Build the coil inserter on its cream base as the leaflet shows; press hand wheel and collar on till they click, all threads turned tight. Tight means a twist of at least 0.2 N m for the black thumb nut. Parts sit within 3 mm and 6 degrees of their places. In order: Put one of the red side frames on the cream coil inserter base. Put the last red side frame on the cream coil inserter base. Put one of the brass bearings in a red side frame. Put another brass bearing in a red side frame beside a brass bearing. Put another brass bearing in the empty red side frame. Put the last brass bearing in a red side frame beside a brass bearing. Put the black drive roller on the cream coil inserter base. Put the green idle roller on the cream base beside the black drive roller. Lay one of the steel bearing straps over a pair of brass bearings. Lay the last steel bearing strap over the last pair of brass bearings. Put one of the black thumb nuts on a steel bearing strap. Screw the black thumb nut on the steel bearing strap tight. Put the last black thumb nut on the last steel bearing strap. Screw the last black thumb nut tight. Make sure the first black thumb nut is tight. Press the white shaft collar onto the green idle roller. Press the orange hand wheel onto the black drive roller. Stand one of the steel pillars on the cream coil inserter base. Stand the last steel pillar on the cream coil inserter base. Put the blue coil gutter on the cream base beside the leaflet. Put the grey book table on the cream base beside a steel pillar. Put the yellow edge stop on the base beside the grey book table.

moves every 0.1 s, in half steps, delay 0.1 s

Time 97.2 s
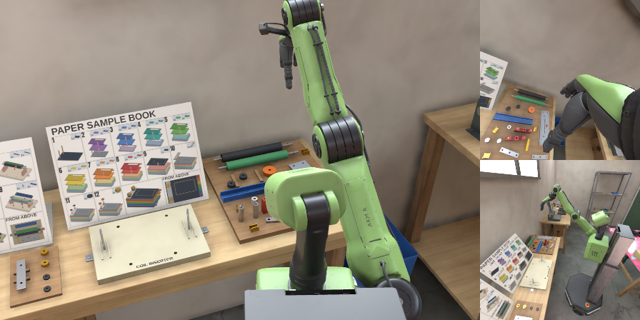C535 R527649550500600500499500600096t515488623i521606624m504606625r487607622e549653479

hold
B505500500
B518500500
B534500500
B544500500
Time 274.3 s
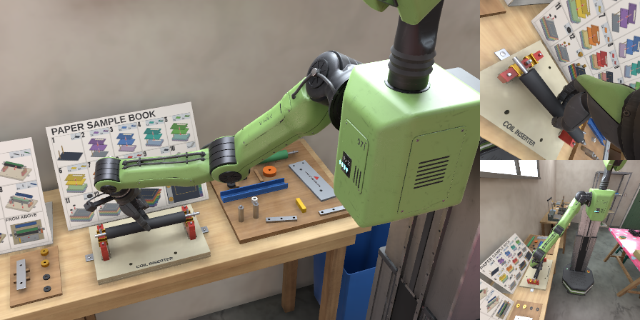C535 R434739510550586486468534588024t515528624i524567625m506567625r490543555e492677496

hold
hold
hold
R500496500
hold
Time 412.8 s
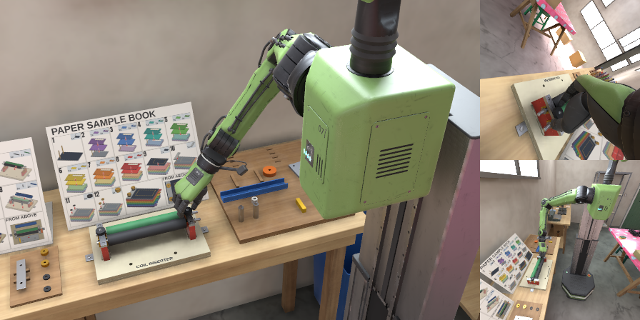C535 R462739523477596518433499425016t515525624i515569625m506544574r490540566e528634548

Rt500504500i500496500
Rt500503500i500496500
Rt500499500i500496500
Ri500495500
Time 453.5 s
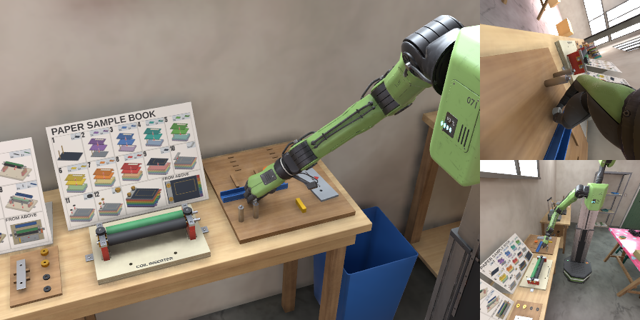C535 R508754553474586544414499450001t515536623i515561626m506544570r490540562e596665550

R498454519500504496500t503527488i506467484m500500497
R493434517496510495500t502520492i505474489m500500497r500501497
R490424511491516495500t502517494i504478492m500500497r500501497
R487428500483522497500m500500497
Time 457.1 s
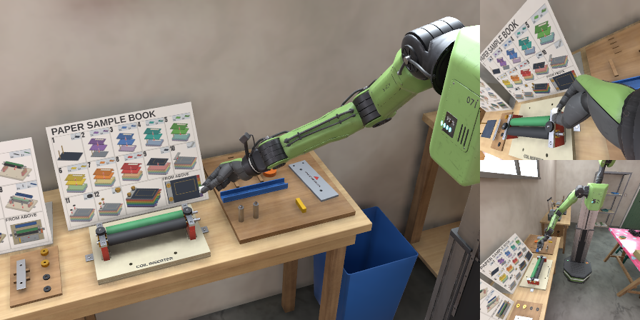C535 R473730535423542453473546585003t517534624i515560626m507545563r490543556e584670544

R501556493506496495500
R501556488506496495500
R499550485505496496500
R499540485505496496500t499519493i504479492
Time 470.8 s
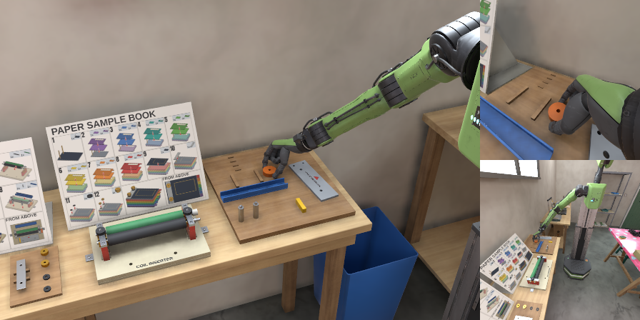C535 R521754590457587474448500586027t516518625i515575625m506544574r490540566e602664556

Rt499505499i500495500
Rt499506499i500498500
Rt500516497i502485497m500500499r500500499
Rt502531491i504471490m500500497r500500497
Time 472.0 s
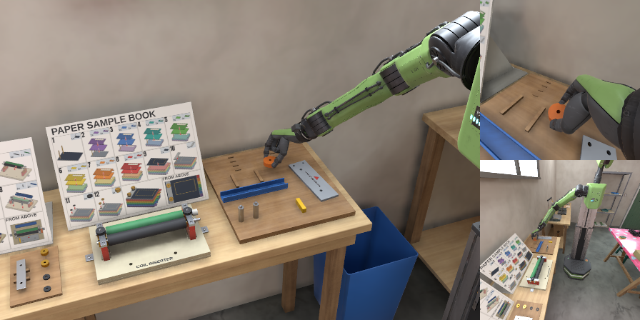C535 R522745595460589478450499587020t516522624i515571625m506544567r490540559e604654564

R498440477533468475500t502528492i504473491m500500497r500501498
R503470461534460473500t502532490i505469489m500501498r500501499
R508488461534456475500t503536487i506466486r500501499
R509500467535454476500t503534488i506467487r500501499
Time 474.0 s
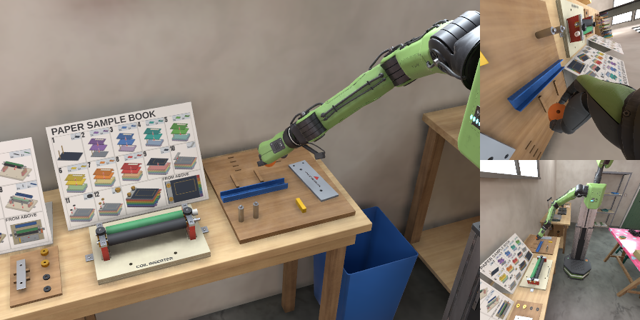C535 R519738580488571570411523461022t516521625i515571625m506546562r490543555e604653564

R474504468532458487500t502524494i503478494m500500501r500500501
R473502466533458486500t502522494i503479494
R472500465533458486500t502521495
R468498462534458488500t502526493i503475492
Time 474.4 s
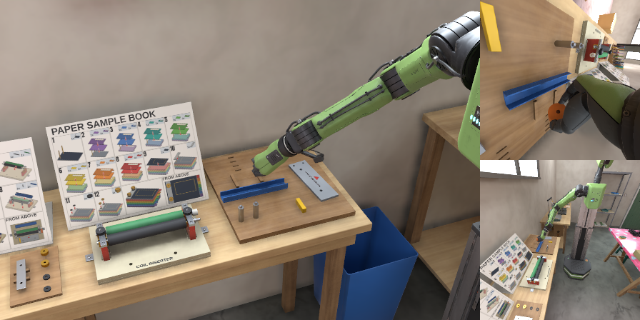C535 R513738574474558577425539446022t516521625i516571625m506546562r490543555e603660559

R467496458534458488500t502523494i502477493
R465494455534458488500t502522494i502479494
R464494453533456491500t502526493i503476492
R461492452533456491500t502530491i504472490
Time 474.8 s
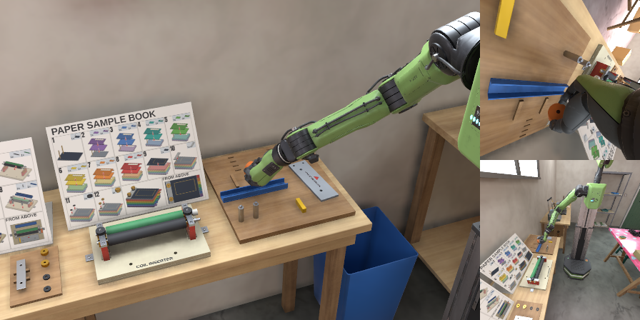C535 R505737565453540578450561439022t517521625i515571625m506546563r490543556e601667553

R461490450536458492500t503534489i505468488
R459488447536458492500t503538486i506464485
R459486442536456492500t503541483i507461482
R457486438535456494500t504543482i508459481
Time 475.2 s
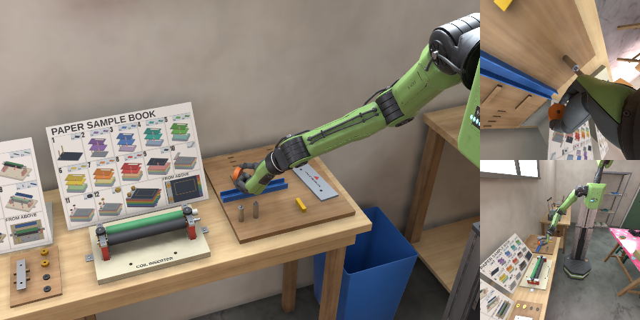C535 R496734555432525569473578444021t517521625i514570625m506546563r490543556e599673546

R456484437535456494500
R458482436538456495500
R457478434538456495500
R460478435534460497500
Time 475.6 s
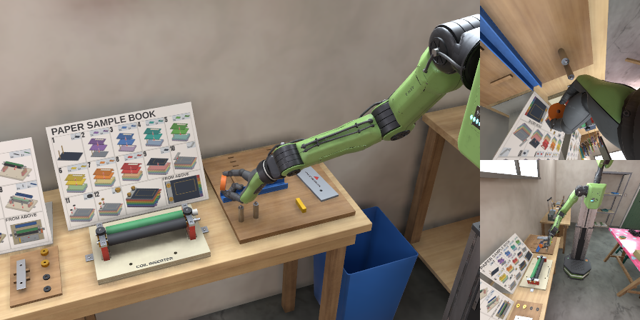C535 R486730541414514549492592461021t517522624i514571625m506546563r490543556e595678538

R464480439530464499500
R471484449526470499500
R479486461521476499500t502535487i507464486m500500499r500500499
R487492477512486501500t501527492i505472491m500500498
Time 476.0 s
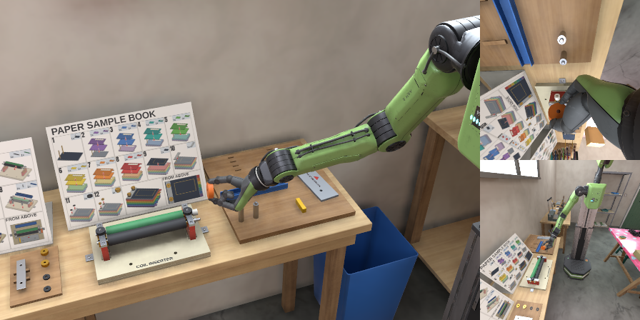C535 R478726528404507528501598481021t517522624i514571625m506546563r490543556e591681531

Rt500520495i504479494
R500500500m500499500
R501498502500500500500t500520495m500500501
R500502500
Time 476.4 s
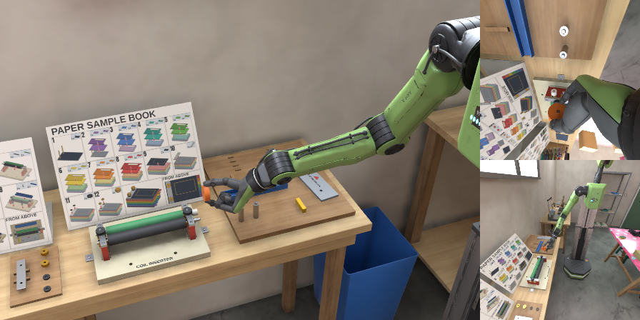C535 R476725525403505522502599486022t516521625i516571625m506545561r490543555e590682529

R498524501499500498500
R496548500
R496566500498498496500
R496574497498498496500
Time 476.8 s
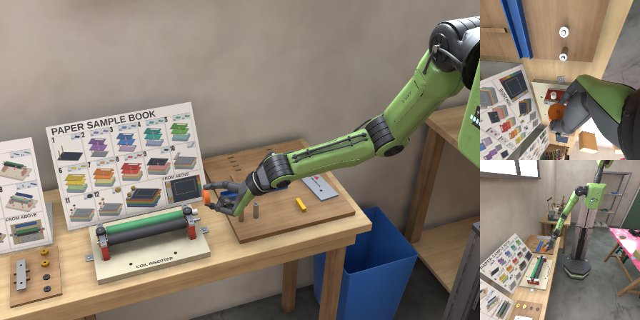C535 R476730525403506522503599486022t516521625i516571625m506546562r490543555e589682527

R500570496498498496500t501523494i502477493r500500501
R503558492t502528492i503473491
R497534490t503532490i505469489
R491516491t502524494i504476493r500500499
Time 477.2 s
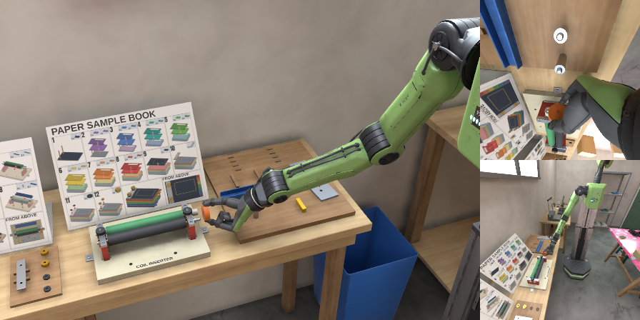C535 R475744525402508520505599485022t516521625i514571625m506546562r490543556e585684521

R492504493500500500500t501521495i500479494
Rt503521495
hold
hold
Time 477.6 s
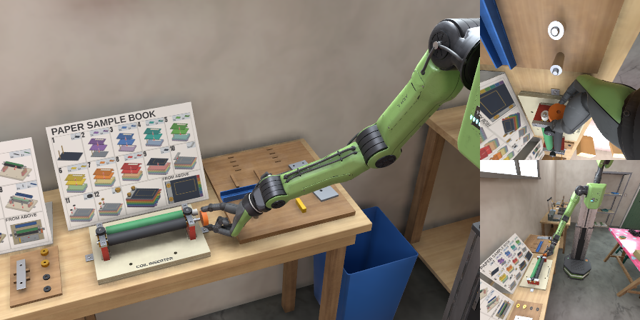C535 R474746523402508520505599485022t516521625i514571625m506546562r490543555e583684518

R498500501
R497502499
R495502498498500501500
R494500496
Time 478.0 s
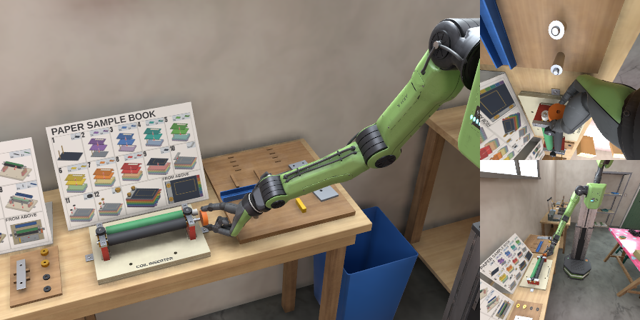C535 R474746523402508520505599485022t516521625i514571625m506546562r490543555e583684518

R495498498
R495500498
R495500498
R494500496
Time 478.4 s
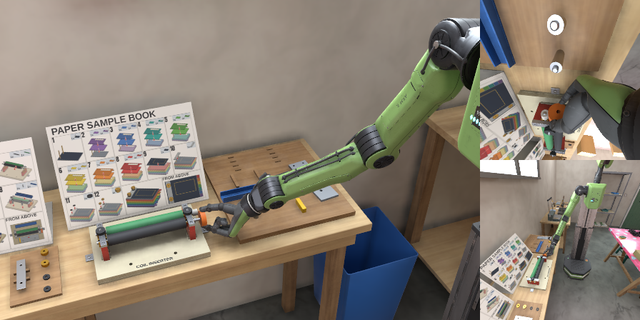C535 R473746523402508520505599484022t516521625i514571625m506546562r490543555e581683517

hold
hold
hold
R495500498504498498500
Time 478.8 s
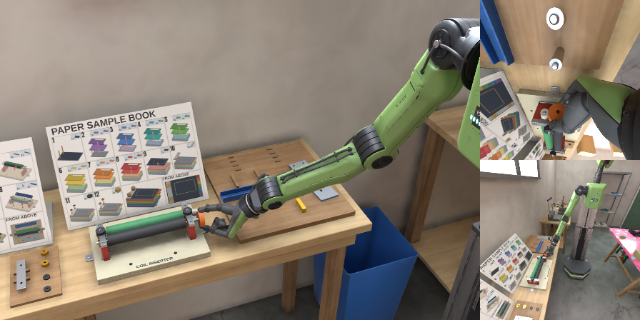C535 R472746523402508520505599484022t516521625i514571625m506546562r490543555e581683517

R489500496507496497500
R487498495
R489500496
R492498497
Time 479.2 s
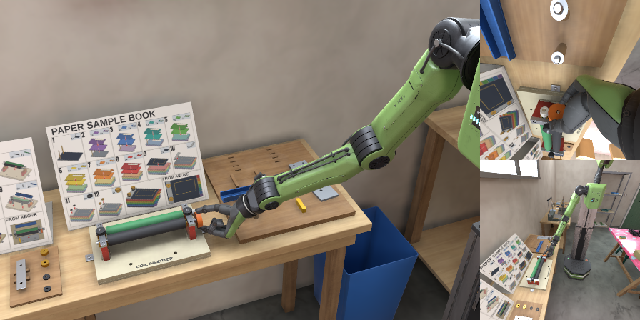C535 R470746522402509519507599487022t516521625i514571625m506546562r490543555e579683516

R494500496
R492498497t500521495i504479494r500500501
R489498496t500523494i504477493
R489500496t500528492i504473491
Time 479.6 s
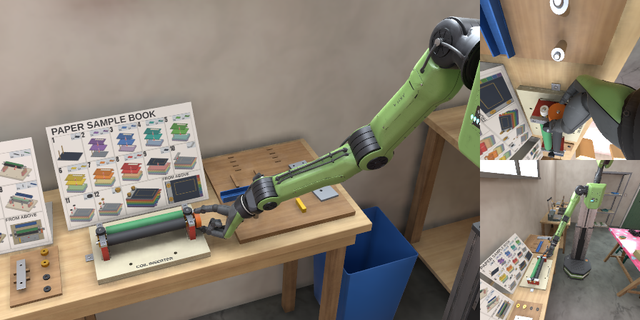C535 R469746522402509519507599487022t517521625i515571625m506546562r490543555e577683515

R487498495t501532490i505470489
Rt501536487i506466486
Rt502540485i506463484
R488500499t502543482i504459480
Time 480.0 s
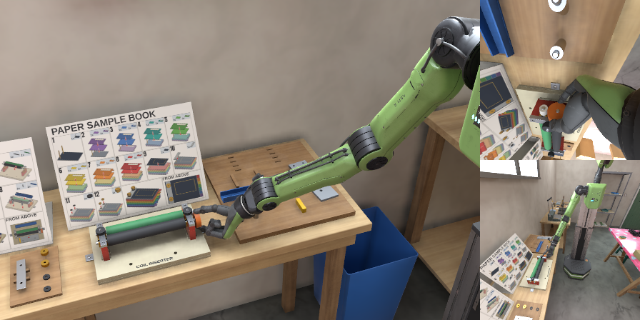C535 R469746521402509519507599487021t517522624i518570625m506546562r490543556e576682514

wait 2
R489500496t502540484i507462483
R492500497t501532489i505469488
R497500499t500524493i504477493r500500499
R500500500t499517496i503483496
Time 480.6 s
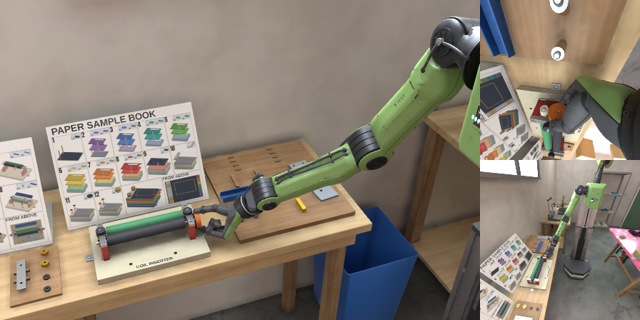C535 R469746522402509519507599487021t517521625i514570625m506546562r490543556e576682515

R504500500t498514497i502487497
R507500501t498512498i501489498
R508500503t499508499i501492499r500500501
R509500505t500505499i501495499m500499502r500499502
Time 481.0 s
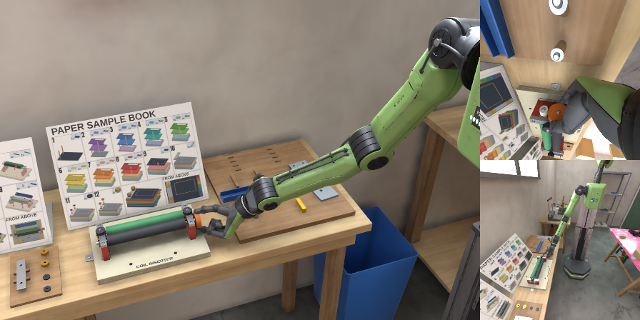C535 R470746521402509519506599487023t515520624i515571625m506546562r490543555e578683515

R505500502m500499504r500499503
Rm500499504r500499503
Rm500499503r500499503
hold
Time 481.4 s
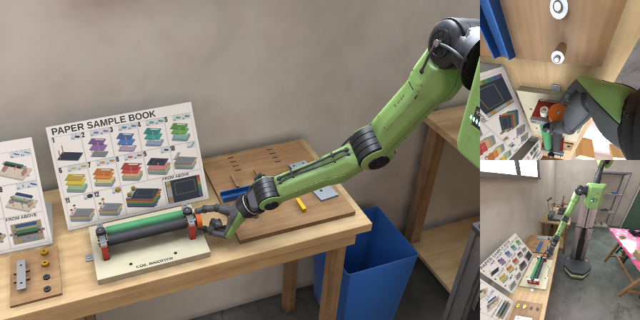C535 R470746522402509519506599487023t515520624i515572625m506544565r490542557e579683516

hold
R497500499
R494500496
R494500496m500500501r500500501
Rt501506500i501495500
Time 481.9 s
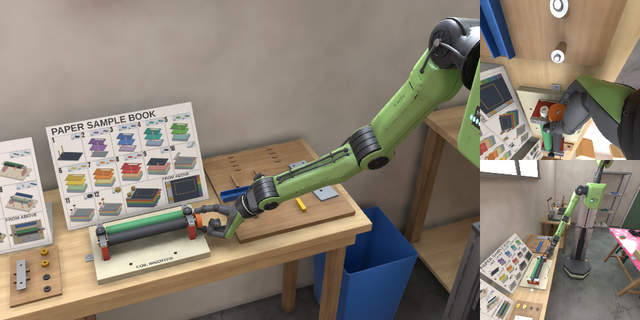C535 R470746522402509519507599487023t515520624i515571625m506544567r490542560e578683515

Rm500500501
Ri500495499m500500501
hold
hold
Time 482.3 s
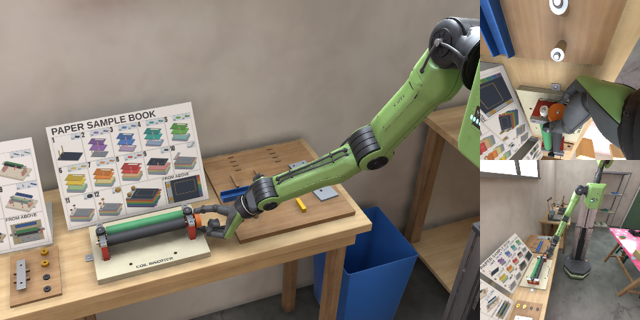C535 R469746522402509519506599487023t516520625i515571626m506544568r490542561e577683515

hold
R497500499
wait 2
Rt500504499i501497499
Rt500501500i500499500
Rt500499500i500501500
Rt500498500i500502500
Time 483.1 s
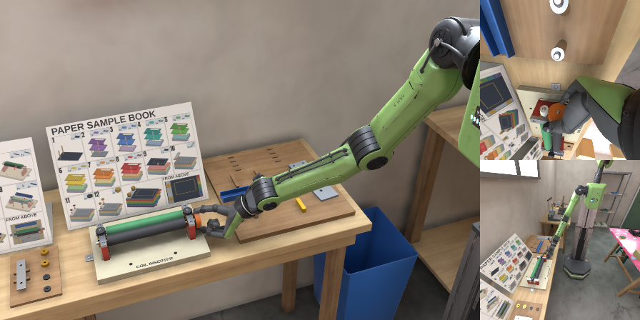C535 R469746522402509519506599487024t516519625i515572625m506544569r490542561e577683515

Rt500497500i500503500
Rt500495500i500504500
Rt499495500i500506500m500500503r500499502
Rm500500504r500499504
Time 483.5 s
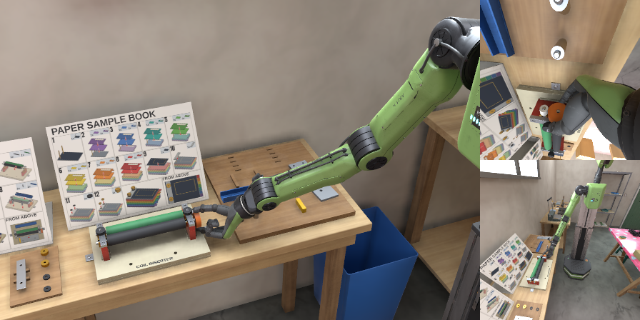C535 R469746521402509519506599487029t516515625i515575625m506544569r490541561e577683515

Ri500506500m500500504r500499504
Ri500506500r500500503
Rt499500499i500506500m500500502
Ri500507500r500500501
R504502503
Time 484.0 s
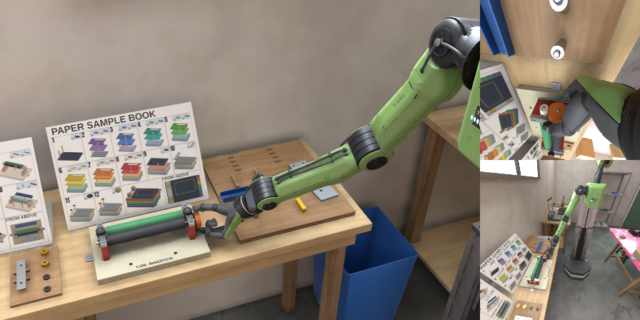C535 R469746521402509519506599487032t515513624i515577625m506543574r490541565e577682515

R514500506i500507500
R524494508i500507500
R519468507
R506438504501502502500i499500500
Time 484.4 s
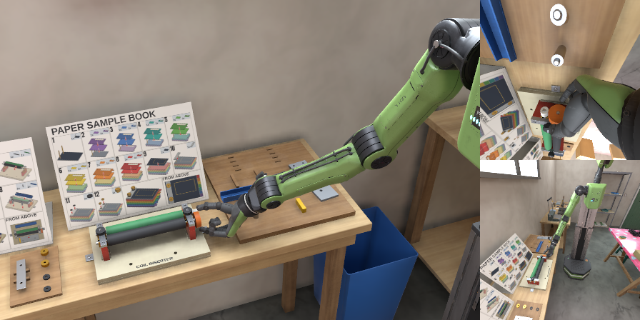C535 R472745522402509519507599487036t515513624i515584625m506543574r490540566e580683517

R500420500504502503500i500496500
R498418501504502503500i500494500
R498424501i501491500
R498440501502502504500i500495500
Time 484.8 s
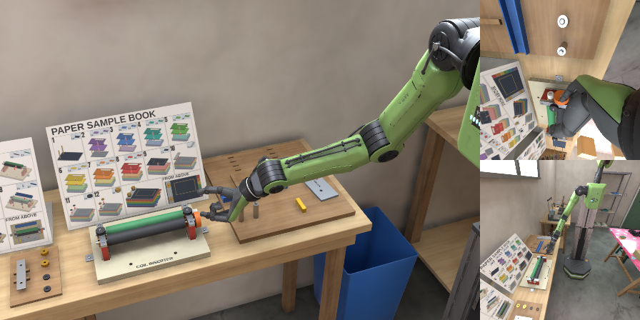C535 R472730523402507521505599489035t515513624i515582625m506543574r490540566e586683523

R498466501i500499500
hold
Ri500501500
hold
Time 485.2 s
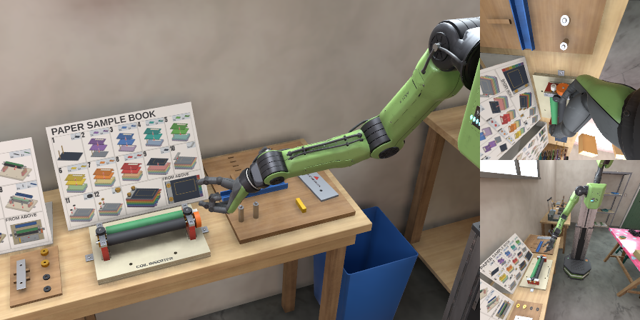C535 R472724523403506521504599490033t515513624i515580625m506543574r490540566e586682526

hold
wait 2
R501500502
hold
hold
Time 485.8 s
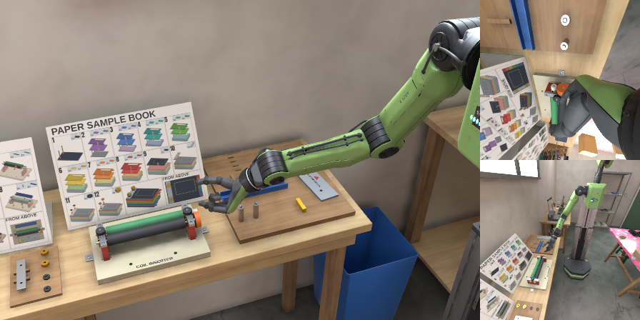C535 R472724523403506521504599490034t515513624i515580625m506543574r490540566e586682526

hold
B504500500
B515500500
B532500500
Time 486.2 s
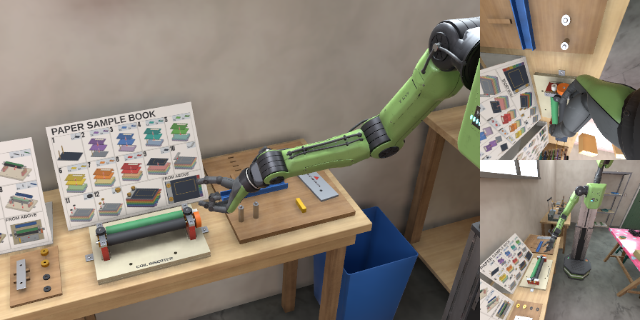C535 R472723523402506521504599490034t515513624i515580625m506543574r490540566e586682526

B546500500
B555500500
B556500500
B552500500
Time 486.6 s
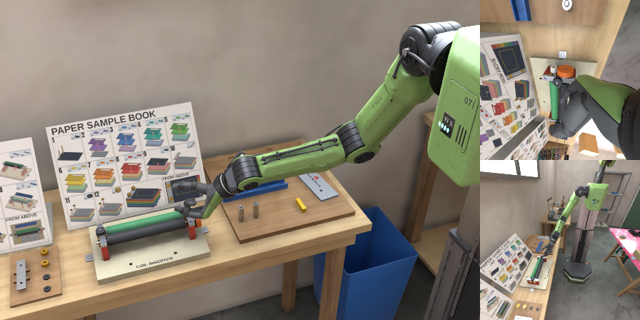C535 R453724517403506521504599490034t515513624i515580625m506543574r490540566e570682521

B540500500
B525500500
hold
hold
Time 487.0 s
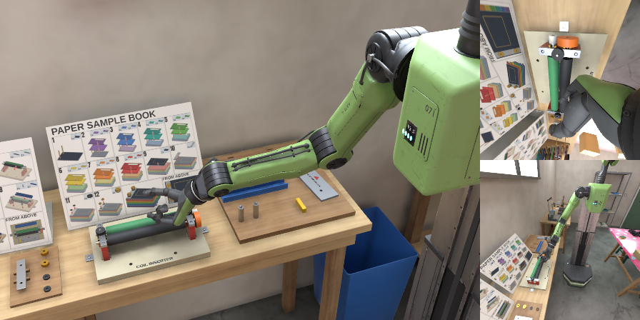C535 R438724512403507521504599490034t515513624i515580625m506543574r490540566e554682515

hold
hold
hold
hold
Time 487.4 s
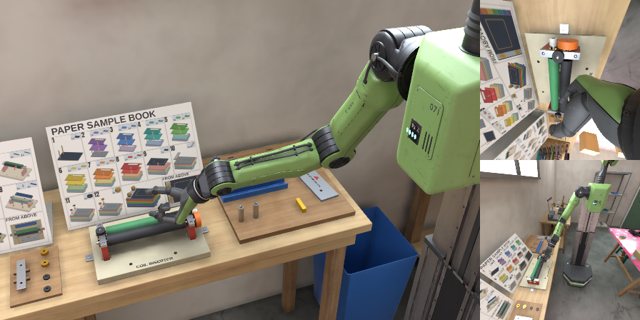C535 R440723512403506521504599490034t515513624i515580625m506543574r490540566e554682515

hold
hold
R512494512492510502500t500503500i500498500
R519492522481520502500t500511500i500489500
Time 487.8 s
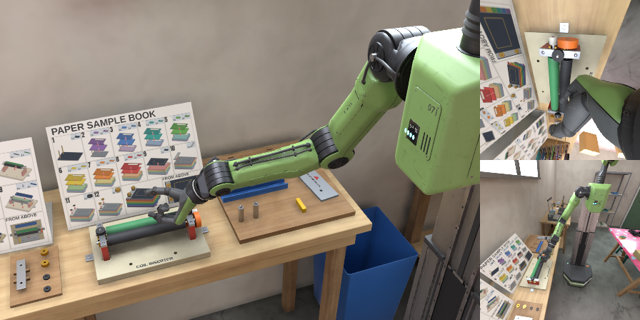C535 R440723512403506522504599489033t515513624i515580625m506543574r490540566e554682515

R527498534473530504500t500503500i500497500
R535502541467536505500t500503500i500497500m500500498r500500498
R540506543462540505500t500503500i500495500m500501500r500500501
R541508540461540506500t501503500i500495500m500500501r500500501
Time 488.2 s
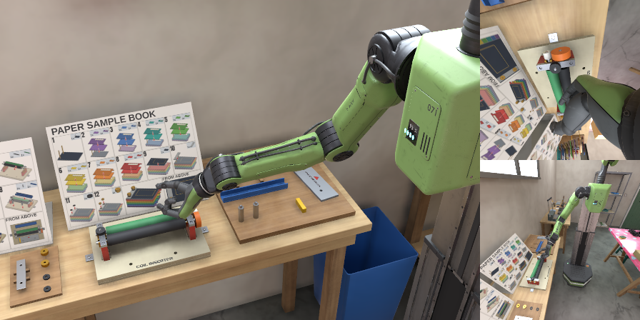C535 R446723520409510541497595469025t515519624i515574625m506544573r490540565e557680521

R541510538461540506500t500503500i500495500m500500501r500500501
R541512536461540507500t500503500i500498500
R540510532461540507500t500503500
R541510529461540507500t500501500i500498500
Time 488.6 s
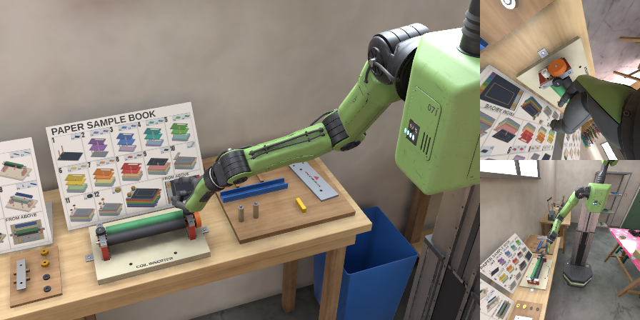C535 R455726529423521561480582447018t515523624i515569625m506544574r490540566e562677528

R540510527461540507500t500502500i500496499m500500498r500500498
R541512525461540507500t500501500i500499500m499500500r500500499
R539510521461540507500t500503500i500497500m500500499r500500499
R538510519461540507500t500501500i500499500m500500501r500500501
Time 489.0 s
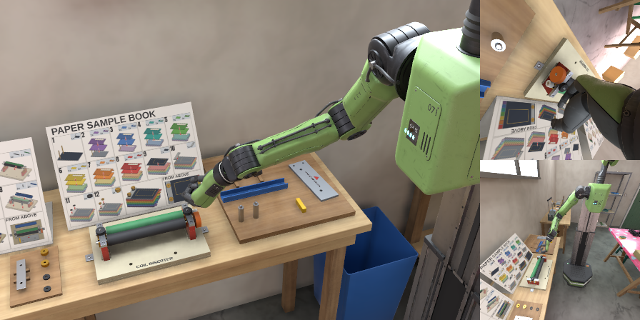C535 R464729535441536572459564435015t515525624i515567625m506543573r490540565e566674534

R537508518461540507500i500502500
R536508514461538507500
R535506512461538507500
R535506508461540507500
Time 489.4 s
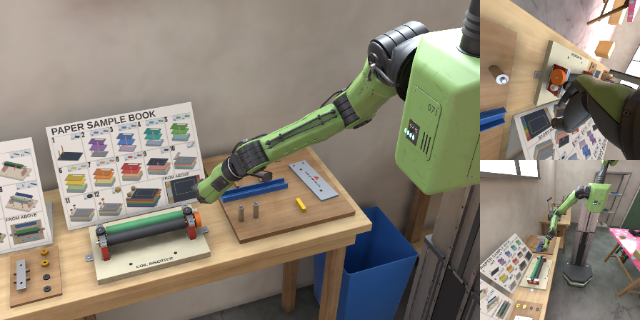C535 R473731538459553574438543435015t515526624i516568625m506544574r490540566e570669540

R534504506461540507500
R533504504461540507500
R530504503462538509500
R530504503461540507500
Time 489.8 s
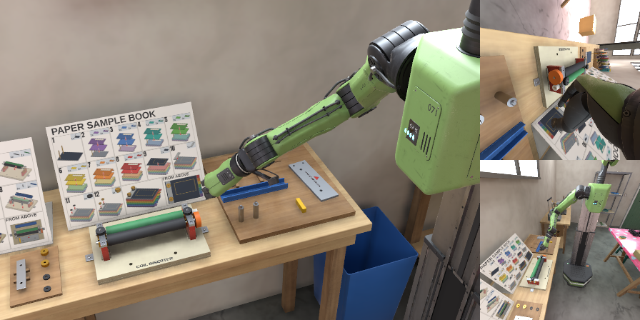C535 R480733539476571567419523446015t515526624i516568625m506544574r490540566e573664545

R529502500463540507500
R530500497463540507500
R529500495463538507500
R527498496463540507500
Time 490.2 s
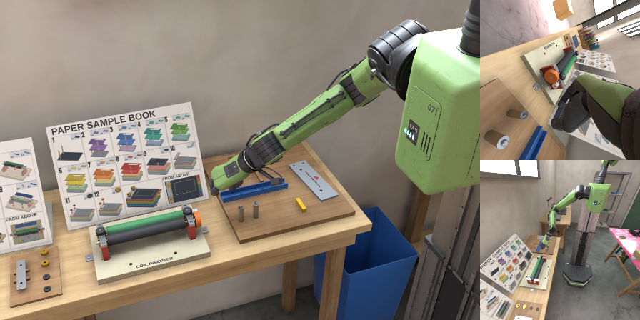C535 R487734538488585551406506468015t515526624i516568625m506544574r490540566e575659550

R524498495463540507500
R523496493463540507500
R525498492463540507500
R525496492463540507500
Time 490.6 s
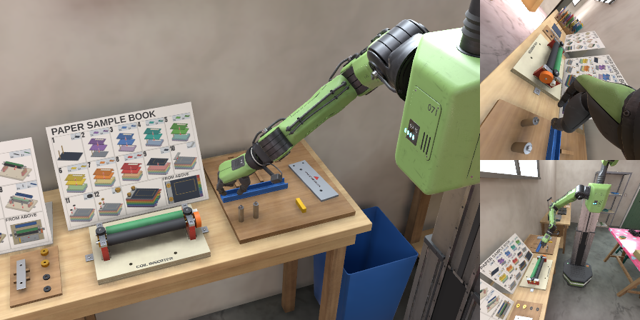C535 R492734536495595529400496495015t515526624i516568625m506544574r490540566e576653554

R523496491465538506500
R519494493469534506500
R514496493475528503500
R511496495481522502500
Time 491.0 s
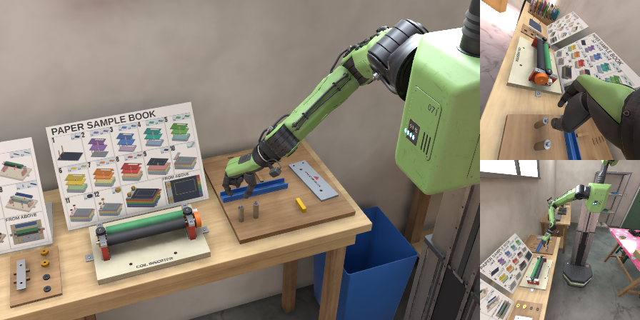C535 R496733534496600507403494522015t515526624i516568625m506544574r490540566e576647557

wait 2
R502500499500500500500
hold
R500504500
R501524502
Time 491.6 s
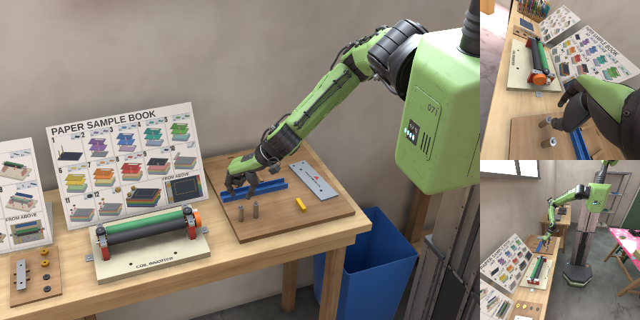C535 R498733533496600501405495529015t515526624i516568625m506544574r490540566e576645558

R504548503500502500500
R503560501
R501556497499500498500
R499544498
